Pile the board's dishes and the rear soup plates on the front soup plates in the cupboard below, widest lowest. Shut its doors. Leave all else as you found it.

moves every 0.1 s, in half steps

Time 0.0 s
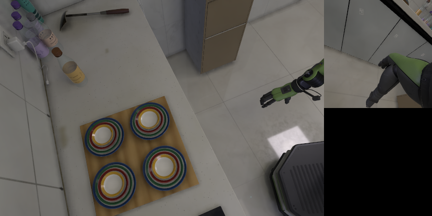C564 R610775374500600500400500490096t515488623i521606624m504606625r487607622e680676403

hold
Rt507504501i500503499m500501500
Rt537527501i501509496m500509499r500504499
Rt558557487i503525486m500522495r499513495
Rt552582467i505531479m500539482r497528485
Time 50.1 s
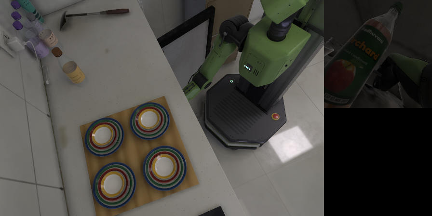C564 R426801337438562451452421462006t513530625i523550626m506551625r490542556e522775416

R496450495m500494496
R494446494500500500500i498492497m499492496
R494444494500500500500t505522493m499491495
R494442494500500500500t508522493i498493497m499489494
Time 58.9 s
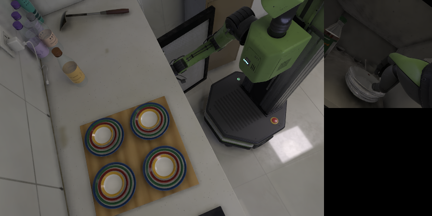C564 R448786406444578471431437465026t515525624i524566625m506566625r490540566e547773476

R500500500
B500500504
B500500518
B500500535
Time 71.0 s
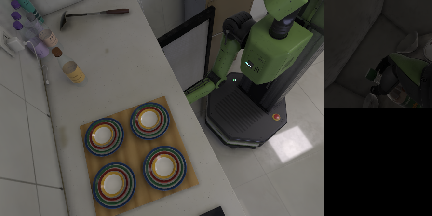C564 R447766336473500404404503527046t515516624i524577625m507578625r490541566e541779419

Rt500505500
Rt500504500i500495500m500496500
Rt500504500i500496500m500496500
Rt500504500i500496500m500496500
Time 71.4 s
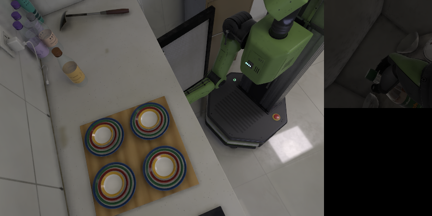C564 R447766336473500404404503527035t515522624i524571625m507573625r490540566e541779419

Rt500504500i500496500m500496501
Rt500504500i500496500m500496501
Rt500504500i500496500m500496500
Rt500504500i500495500m500494500
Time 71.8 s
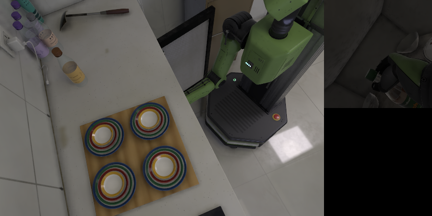C564 R447766336473500404404503527025t515526624i524566625m507567625r490541566e541779419

Rt500499500i500495500m500494500
Rt500499500i500495500m500495500
Ri500495500m500494500
Ri500495500m500494500
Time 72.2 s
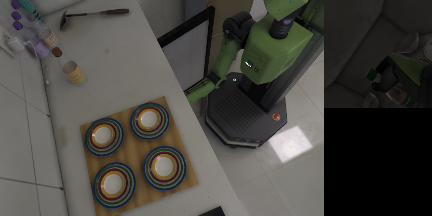C564 R447766336473500404404503527019t515526625i524560625m507560626r490540566e541779419

Ri500495500m500495500
Ri500495500m500494500
Ri500495500m500494500
Ri500494500m500499500
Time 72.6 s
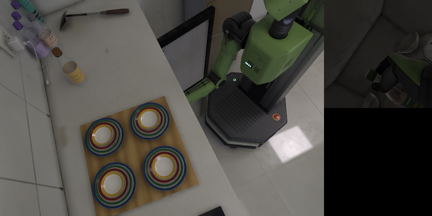C564 R447766336473500404404503527015t515525625i524555626m507554626r490540566e541779419

Rt500509498i499497499m499498498
Rt501519495i498494497m499494496r500500498
Rt503528491i497490494m499489494r500500497
Rt503527491i497489495m499489494r500500497
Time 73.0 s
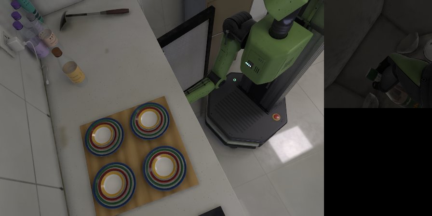C564 R447766336473500404404503527009t515529624i524553625m506553625r490541563e541779419

Ri497488495m499489495r500500497
Rr500501497
Ri497488495
Rt502522493m499492495r500501497
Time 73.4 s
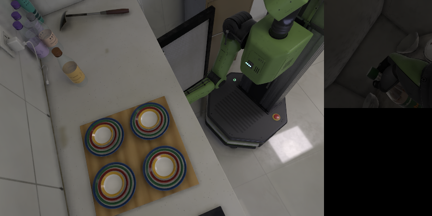C564 R447766336473500404404503527004t515532623i524553625m506550624r490542559e541779419

hold
R500500500
R500496500r500501498
R500490500
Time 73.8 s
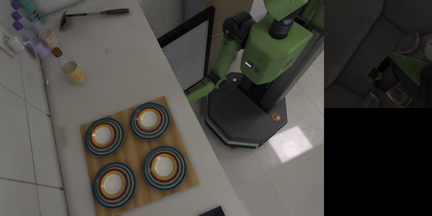C564 R447766336473501404404503527003t515533623i523552625m506550624r490543557e541779419

R500486500
R500482500
hold
Rt505519493i497489495m500495498
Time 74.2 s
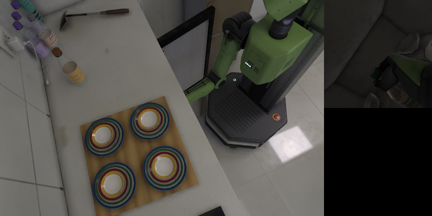C564 R447764336473501404404503527000t513536622i523550624m506547622r490544556e541779419

hold
hold
R507492508504500498500t505517494i499489496m499493496
R512492516507500495500
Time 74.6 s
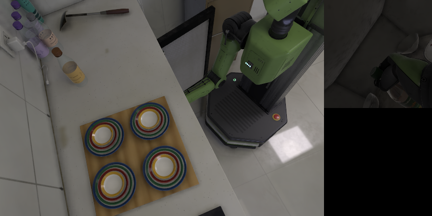C564 R448763337473502404404504527000t514537622i523550624m506547622r490544556e541779419

R514492520510500494500
R516494521511500493500
R520496521510500494500
R520496521510500494500
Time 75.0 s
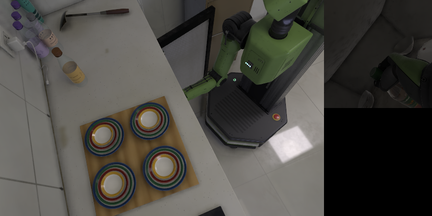C564 R451764342474511404404507527000t513536622i524548624m506546622r490544556e543780422

R516500516509500496500
R510504510505500499500
R506508506
R502506501
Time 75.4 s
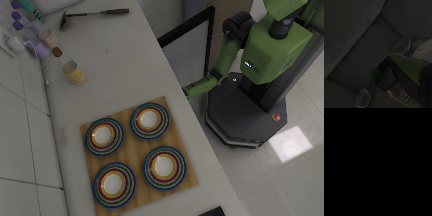C564 R453765344474514405404507527000t514536622i524548624m506546622r490544556e545781425

R500506500
hold
hold
R495502497
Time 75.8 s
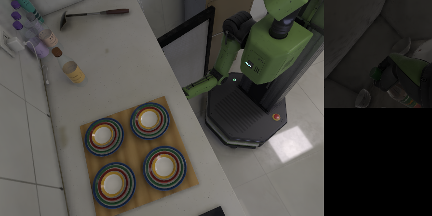C564 R453765344474514405404507527000t514536622i524548624m506546622r490544556e545781425

R490502494
R486502492
R488506493t503514496i497492497m499495497
R491506495t501505499i499497499m500498499
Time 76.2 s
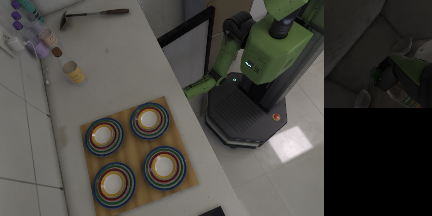C564 R450765342474515405404507527000t515536623i524550624m506546622r490544556e543780423

Rt499499500i500500499m500501500
Rt499498500i500501499m501502500
Rt500497500i500502500m500504500
Rt500497500i500504500m500504500
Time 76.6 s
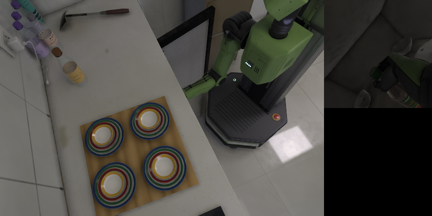C564 R450765342474515405404507527002t514533623i524551624m506549623r490544556e542780423

Rt500486501i501519501m500520501r500497503
Rt500481501i500523501m501528500r501496506
Rt501485501i500520501m499528499r500498507
Rt501494500i499511500m499523498r500499507
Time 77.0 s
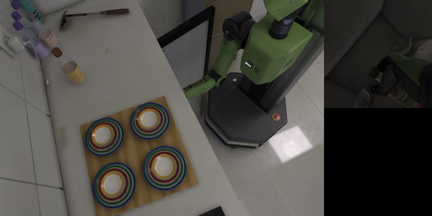C564 R450766342474515405404507527043t514516624i525573625m507576624r490540561e542780423

Rm499505501
Rt500501500i499502500m500496502
Rr500500501
Rm500495501
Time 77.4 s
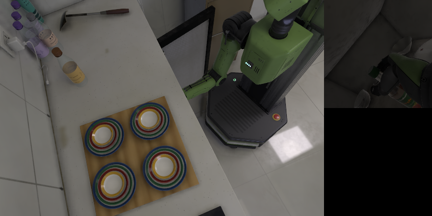C564 R450766342474515405404507527047t515516624i524577625m506579625r490540565e542780423

hold
hold
hold
R503500515t500495500i500505500m500505500
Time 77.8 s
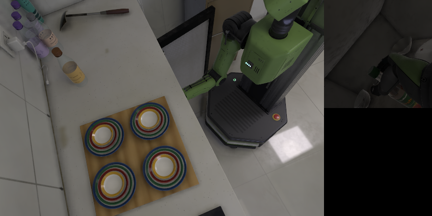C564 R450766342474515405404507527046t515516624i524577625m506578625r490540566e542780423

R506500534500502504500
R508500542501502505500
R508500542501502505500
R512502551
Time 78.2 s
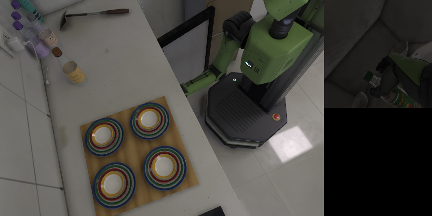C564 R452766351472514405404504528056t515511624i524582625m506582625r490540566e544781432

R521506563501500503500t500506500i500496500m500496500
R539524564506498501500t500514500i500488500m500488500
R558548559513496498500i500488500
R571562552516494496500t500511500i500488500m500488500
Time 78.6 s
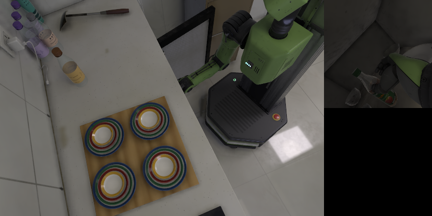C564 R461773365474521406404502527033t515523624i524571625m506572625r490540566e550781449

R579568548519494495500t500502500i500499500m500499500
R584568546522494494500t501512497i499494499m500494498r500500498
R588564548522492494500t500502500i500498500m500497500r500500501
R589556549521492496500t501509498i499493499m500493499r500500499
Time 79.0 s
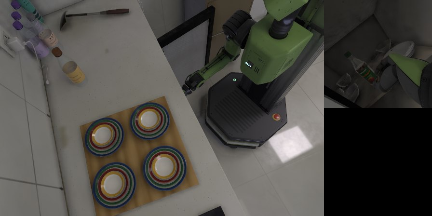C564 R477787374479535409403502523020t516531623i523566625m506566624r490540565e566778461

R590550552521492496500t499497502i500500501m500499501r500500501
R593544556522492494500t500506499i500497499m500497499r500500499
R595540559522490494500t499495502i501502501m500502501r500500501
R595534559522490494500t500497501
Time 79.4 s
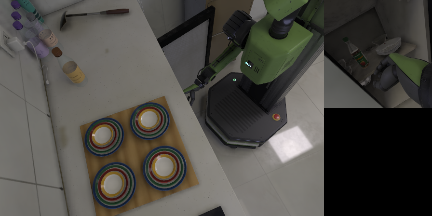C564 R500798387487551415401503516018t515531624i524564625m506564625r490540565e583769472

R595526559520490493500t500495501
R593518558520490493500
R588512555520490493500
R571508545517490494500
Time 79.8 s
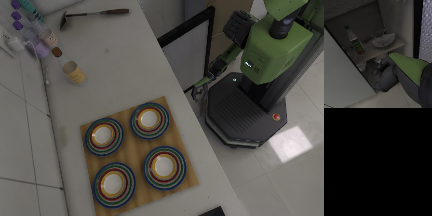C564 R520802399496564423401506510023t515528624i524566626m506566625r490540566e597755483

R553504533512492495500
R528500519
hold
hold
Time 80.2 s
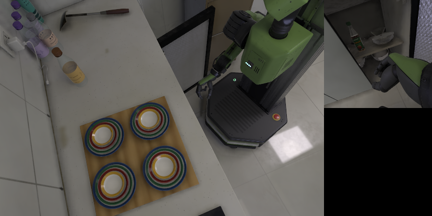C564 R526803403499567426401507507023t515528624i524566626m506566625r490540566e601748487

hold
hold
R500494500
R500488500e501488498
R500480500e502478497
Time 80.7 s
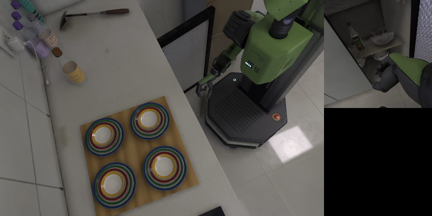C564 R525801403499567425401507507023t515528624i524566626m506566625r490540566e601747487

R500474500e502472497
R500468500e501468498
R500462500e501462498
R500456500e500458500
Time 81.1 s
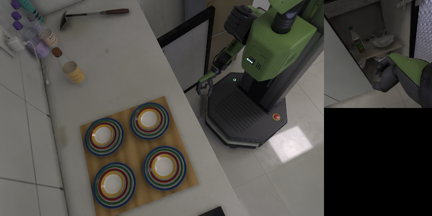C564 R525794403499567425401507507023t515528624i524566626m506566625r490540566e601740487

R500452500e499456502
R500450500e498456503
R500452500e499456502
R500454500e500456500
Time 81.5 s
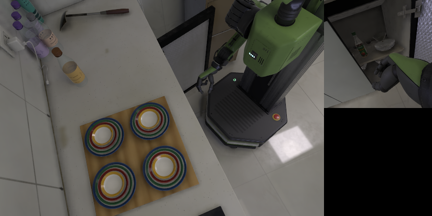C564 R525784402499567425401507507023t515528624i524566626m506566625r490540566e600731487

R500454500e500456500
R500456500e500458500
R499458502e500458500
R499458502e500458500
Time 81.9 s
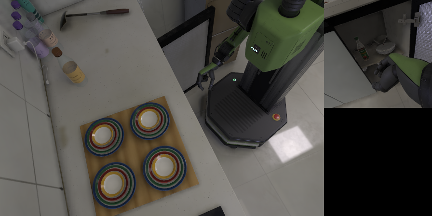C564 R526774402499567425401507507023t515528624i524566626m506566625r490540566e600721487

R500454500e500456500
R500456500e501458498
R500456500e500456500
R500454500e500456500
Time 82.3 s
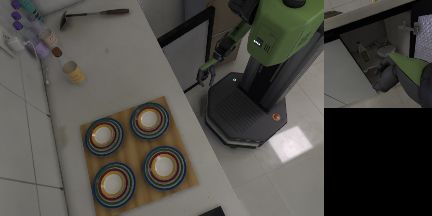C564 R525764402499567425401507507023t515528624i524566626m506566625r490540566e600711487

R500452500e499456502
R500456500e500456500
R499456502e500456500
R500454500e500456500
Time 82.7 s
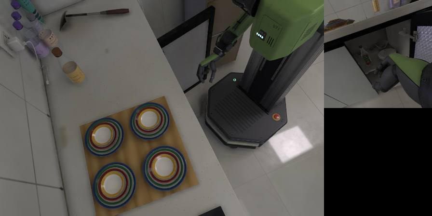C564 R525756402499567425401507507023t515528624i524566626m506566625r490540566e600701487

R500456500e500456500
R500456500e500456500
R500454500e500456500
R500452500e500456500
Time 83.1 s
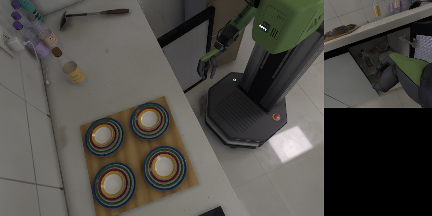C564 R525746402499567425401507507023t515528624i524566626m506566625r490540566e600692487

R500458500e500456500
R500458500e500458500
R500456500e500458500
R500454500e500456500
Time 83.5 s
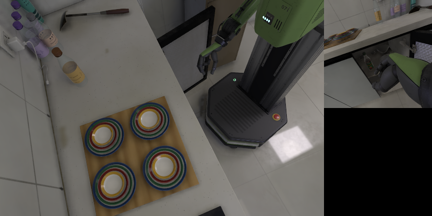C564 R525736402499567425401507507023t515528624i524566626m506566625r490540566e600682487

R500456500e500456500
R500458500e500456500
R500456500e500456500
R500454500e500456500
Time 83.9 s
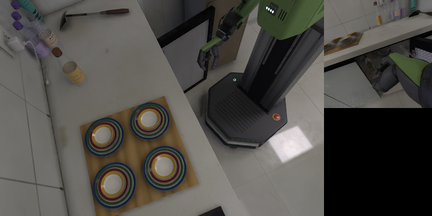C564 R525725402499567425401507507023t515528624i524566626m506566625r490540566e600672487

R500456500e500456500
R500456500e500456500
R500454500e500456500
R500454500e500456500
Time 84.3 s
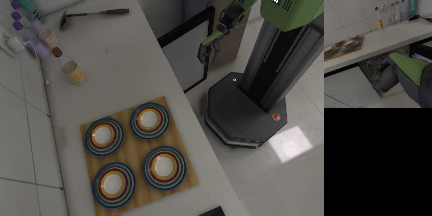C564 R525716402499567425401507507023t515528624i524566626m506566625r490540566e600663487

R500456500e500456500
R500458500e500456500
R500462500e501458498
R500470500e502462497
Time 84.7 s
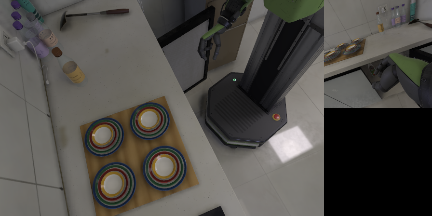C564 R525707402499567425401507507023t515528624i524566626m506566625r490540566e601653487

R500476500e502472497
R500482500e501480498
R500488500e500488500
hold
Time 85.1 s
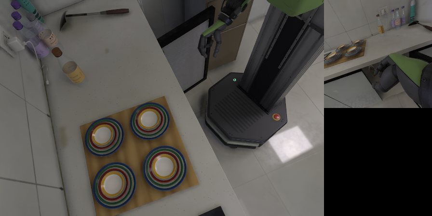C564 R525703403499567426401507508023t515528624i524566626m506566625r490540566e601648486

hold
hold
R500494500
R500480500e501482498
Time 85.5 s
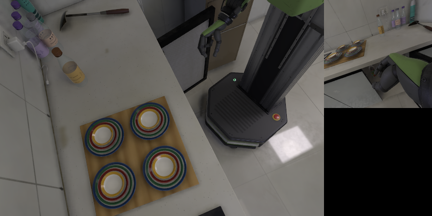C564 R525702403499567425401507507023t515528624i524566626m506566625r490540566e600648487

R500468500e502466497
R500468500e502464497
R500478500e501478498
hold
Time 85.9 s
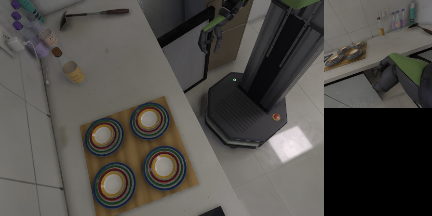C564 R525696403499567426401507508023t515528624i524566626m506566625r490540566e600642486

R500498500
hold
hold
hold
R501504498
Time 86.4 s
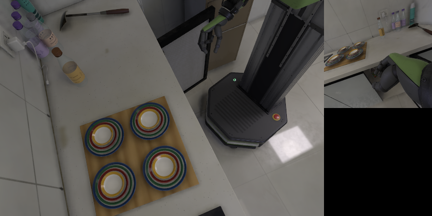C564 R525696403499567425401507507023t515528624i524566626m506566625r490540566e600642487

R500514500e501514498
R500524500e500528500
R500534500e500538500
R500542500e502542497
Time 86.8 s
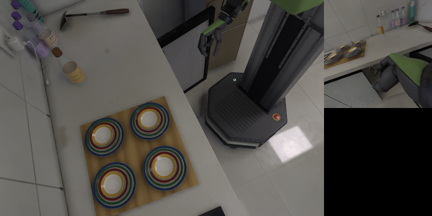C564 R525703403499567426401507507023t515528624i524566626m506566625r490540566e601647487

R501550498e504546493
R501552498e504548493
R501550498e502546497
R500544500e500544500
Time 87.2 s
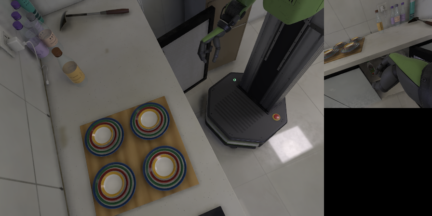C564 R525712403498567426401507508023t515528624i524566626m506566625r490540566e601657486

R500544500e500544500
R501546498e501544498
R501546498e501546498
R499542497e500544500
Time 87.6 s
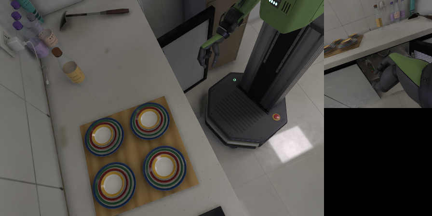C564 R525724403499567426401507508023t515528624i524566626m506566625r490540566e601667486

R500546500e500546500
R500546500e500544500
R501546498e501544498
R501544498e501546498
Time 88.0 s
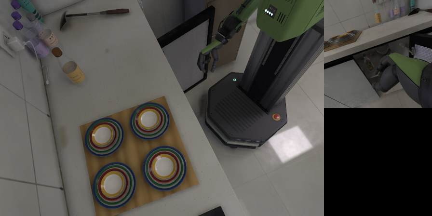C564 R525734403499567426401507508023t515528624i524566626m506566625r490540566e601677486

R501544498e501544498
R501544498e500544500
R500544500e500546500
R500542500e500544500
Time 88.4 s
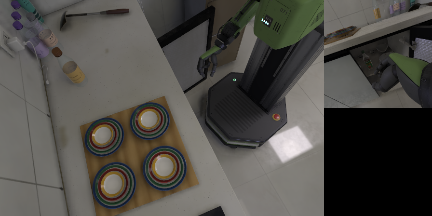C564 R525743403499567426401507508023t515528624i524566626m506566625r490540566e601687486

R501538498e499542502
R501528498e499536502
R500518500e499522502
hold
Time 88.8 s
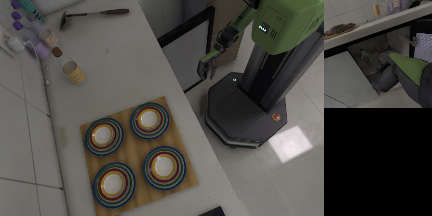C564 R526748403499567425401507507023t515528624i524566626m506566625r490540566e601694487

hold
hold
hold
R479510500508492502500t500496500i500504500m500504500
R455522502515486506500t500493500i500507500m500507500
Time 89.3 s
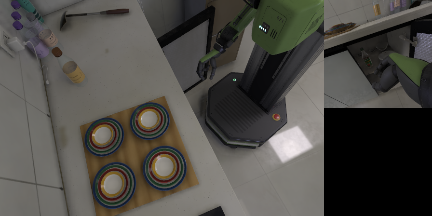C564 R525749403499567426400507507023t515528624i524566626m506566625r490540566e598695488

R429536503522482510500
R413544508528482516500
R401548508531482522500
R399552507531484527500
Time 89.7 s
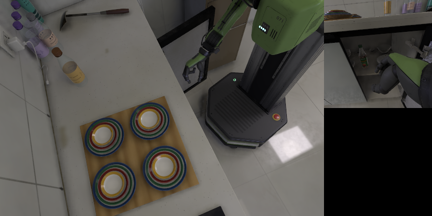C564 R506758405500581441400495492036t515521624i524573626m506573625r490540566e576704491

R398554506530484529500
R398554506526484531500
R398554506525482533500
R398556506524482535500
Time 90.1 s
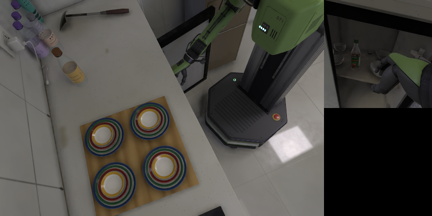C564 R487769407490589456405478479036t515521624i524573626m506573625r490540566e562712484

R398556506520482537500
R397556507518484538500
R401554508516486537500
R410552508515490534500
